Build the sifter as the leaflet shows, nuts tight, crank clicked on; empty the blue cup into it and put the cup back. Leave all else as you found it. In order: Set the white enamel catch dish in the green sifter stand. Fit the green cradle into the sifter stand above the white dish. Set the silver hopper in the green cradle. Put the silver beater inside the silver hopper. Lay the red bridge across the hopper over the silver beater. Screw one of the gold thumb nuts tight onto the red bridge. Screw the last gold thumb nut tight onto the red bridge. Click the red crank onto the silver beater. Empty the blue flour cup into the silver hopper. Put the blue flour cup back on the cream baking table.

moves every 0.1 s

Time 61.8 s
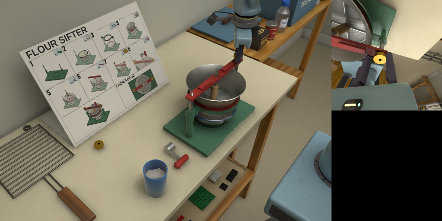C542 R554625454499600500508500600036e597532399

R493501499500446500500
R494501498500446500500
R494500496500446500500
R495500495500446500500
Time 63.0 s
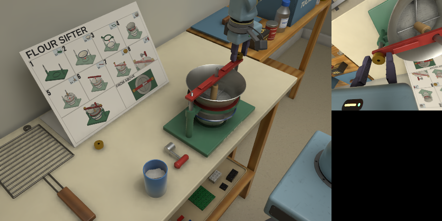C542 R551626448499600500428500430036e602531401

R506500497500449500500
R506500498500449500500
R507500498500450501500
R507500500500452501500
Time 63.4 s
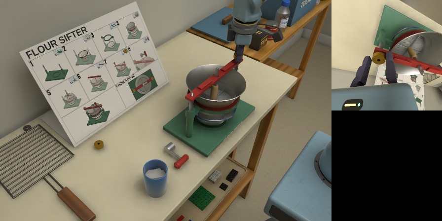C542 R553626447499600500495500400036e604531401

R507500501500452500500
R506500502500453500500
R505500503500452500500
R505500505500452501500
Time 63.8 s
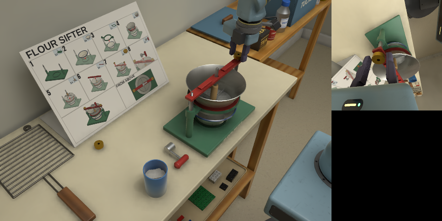C542 R556626447500600500563500423036e606530401

R504500506500452501500
R504500506500451500500
R501500506501455500500
R498500505500460500464
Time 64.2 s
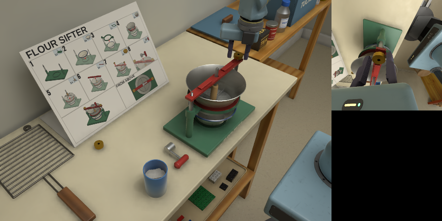C542 R557626450500600500598500482036e608531403

R498500503500473500500
R499500502500490500500
R499500499500509500500
R499500497500526500500
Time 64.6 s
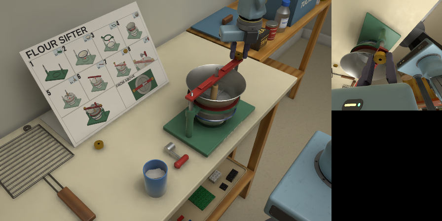C542 R557626451500600500600500500025e607531404

R499500496500539500500
R498500495500547500500
R498500495500548500500
R497500496500549500500
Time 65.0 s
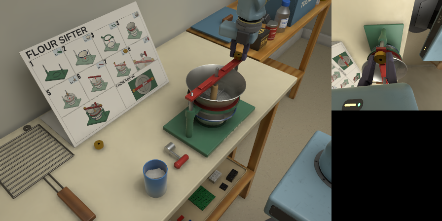C542 R556626449500600500580501440025e606531402

R496500496500550500500
R496500497500549500500
R495500498500550500500
R495500499500550500500
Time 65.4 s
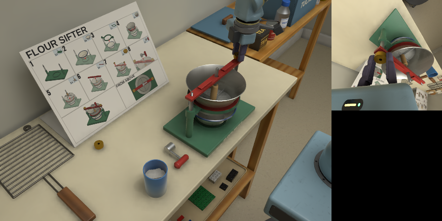C542 R554626448499600500518501402025e605531401

R495500499500550500500
R495500500500550500500
R496500501500551500500
R496500502499552500500
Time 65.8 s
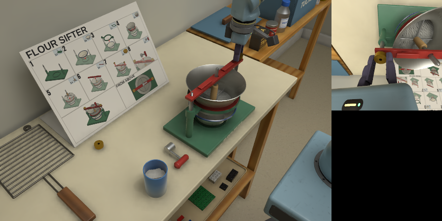C542 R552626448499600501446500416025e602531401

R497500503499552500500
R497500503499551500500
R498500503499552500500
R499500504499551500500
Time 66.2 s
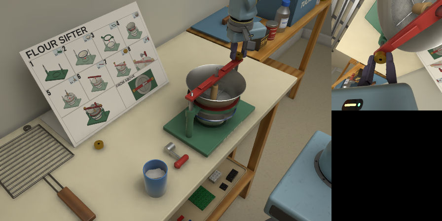C542 R551626450499600501402500478025e600532401

R500500504499553500500
R501500504499554500500
R502500503499554500500
R503500503499554500500
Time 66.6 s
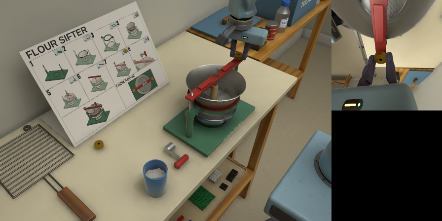C542 R551626453500600501416499555025e597532400

R503500502499554500500
R504500501499553501500
R504500500500553501500
R505500499500553500500
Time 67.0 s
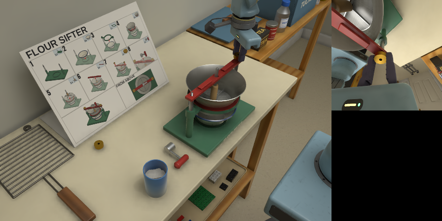C542 R553626454500600501482499598025e596532399

R505500499500553500500
R504500498500550500500
R503500497500545500500
R502500498500534500500
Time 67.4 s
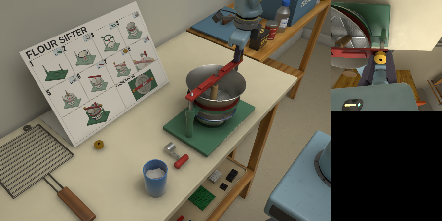C542 R556626453500600501553500585025e596532397

R500500498500517500500
hold
R499500500
R499500500500500500500
R499500500500500500511
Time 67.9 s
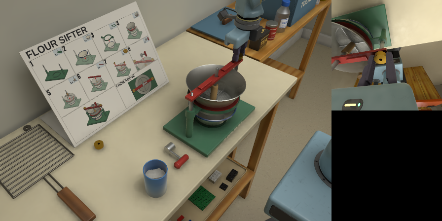C542 R556626453500600501566500575025e596532396

hold
hold
hold
R499500500500493501500
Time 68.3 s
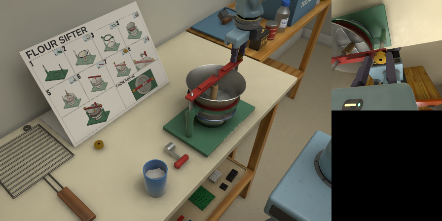C542 R556626453500600501566500575035e596532396

R498499502500479501500
R497499503500465500500
R495500503500455500500
R493500502500449500500
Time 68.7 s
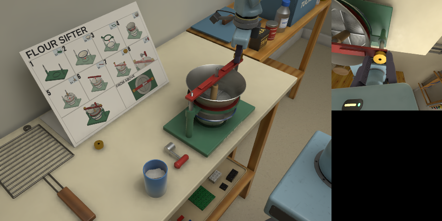C542 R555626454499600501526500597036e596532398

R492500501500447500500
R493500499500446500500
R494500497500445500500
R494500496500447500500
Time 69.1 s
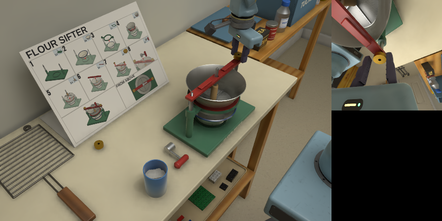C542 R552626454499600500448499585036e596532400

R495500495500446500500
R496500494500446500500
R497500493500446500500
R499500492501445500500
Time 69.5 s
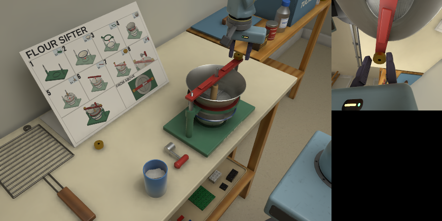C542 R550626451499600500402499521036e598532401

R501500492501446500500
R502500493500447500500
R503500494500448500500
R504500495500449500500
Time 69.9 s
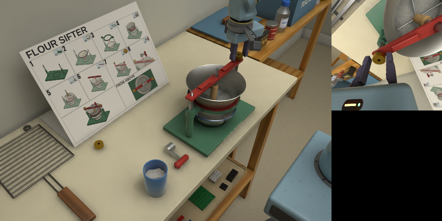C542 R550626448499600500417500444036e601531401

R505500495500449500500
R506501497500449500500
R507500498500450500500
R507499499500450500500
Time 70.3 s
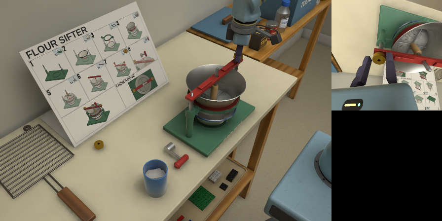C542 R553626447500600500479500402036e603531400

R507500500500450501500
R507500501500450501500
R506500502500452500500
R505500504500453500500
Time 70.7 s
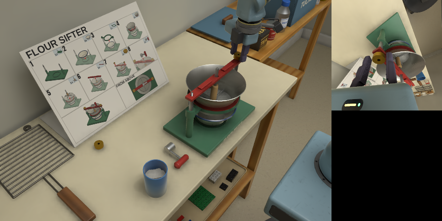C542 R556626447500600500551500414036e606530401

R505500505500452500500
R504500506500451501500
R502500506500452501500
R500500506500456500500
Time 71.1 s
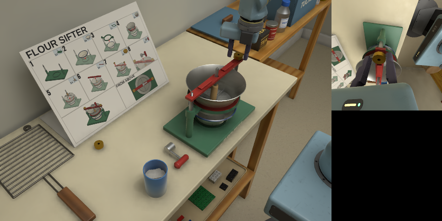C542 R557626449499600500595501470036e607530402

R499500505500461500464
R499500503500476500500
R499500500500494500500
R499500498500513500500
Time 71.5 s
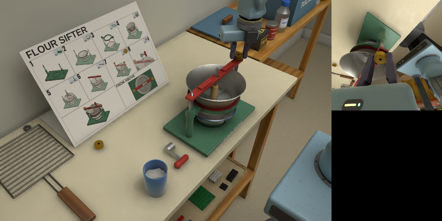C542 R557626451500600500600500506026e607531404

R499500497500529500500
R499501496500541500500
R498501495500547500500
R498501495500549500500
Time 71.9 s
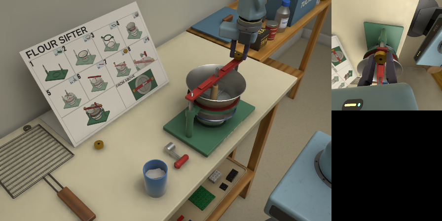C542 R556626449499600500588501452025e606531402

R497501496500550500500
R496501497500549500500
R496501497500550500500
R496501498500550500500
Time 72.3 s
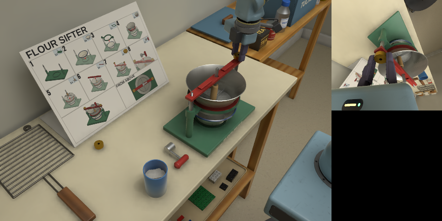C542 R554626448499600500532501405025e605531401

R495501499500550499500
R495501500499550499500
R496501501499549500500
R496501501499550500500
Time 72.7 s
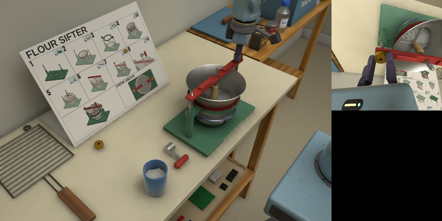C542 R552626448499600501459500409025e602531400

R496501502499552500500
R497501503499553500500
R498500503499553500500
R499500504499551500500
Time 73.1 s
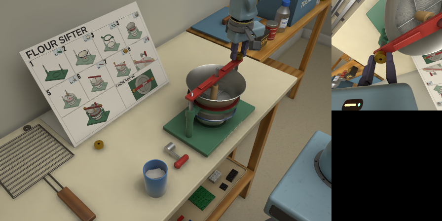C542 R551626450499600501407500464025e600532400

R499500504499551500500
R500500504499553500500
R501500504499554500500
R502500504499554500500
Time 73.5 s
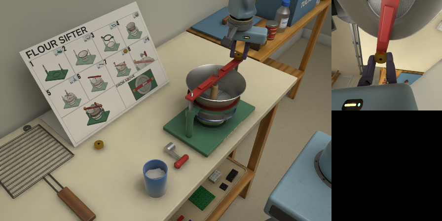C542 R551626452500600501408499540025e597532400

R503500503499555500500
R504500502499555501500
R504500501500555501500
R505500501500554500500e501500498
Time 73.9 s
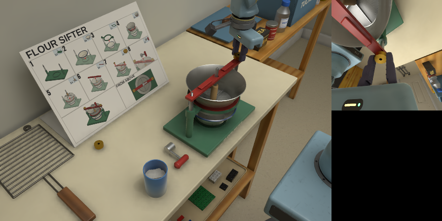C542 R553626454500600501468499595025e596532399

R505500499500552500500
R505500499500552500500
R504500498500549500500
R503500497500543500500
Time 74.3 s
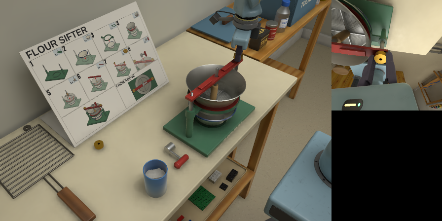C542 R555626454500600501543500590025e596532397

R502500498500530501500
R500500499500514501500
R499500500500504500500
R499500500
